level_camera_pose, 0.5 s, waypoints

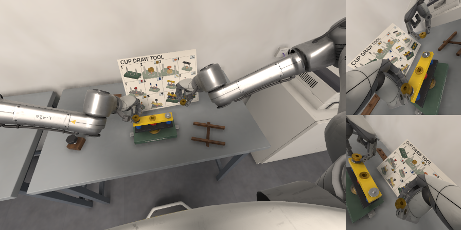R 51 526 475, 0 100 1, -59 -1 81, 23, tips 15 28 134, 26 68 136, 6 67 135, -12 46 60. L -171 552 402, 0 100 1, -39 1 -92, 23, tips 15 -27 134, 26 -68 135, 7 -66 135, -11 -46 60. Base. Camera 1552, 0 80 60, 100 0 0
R513631369500600501441499581023t500500500i500500500m500500500r500500500 L457638350500600501461501408023t500500500i500500500m500500500r500500500 B500500500

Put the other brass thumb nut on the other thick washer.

R493628357500600500429500571008t501522493i498486495m500494497 L457638351500600501461501408008t498479494i498511497m499508497r500501501 B500501500
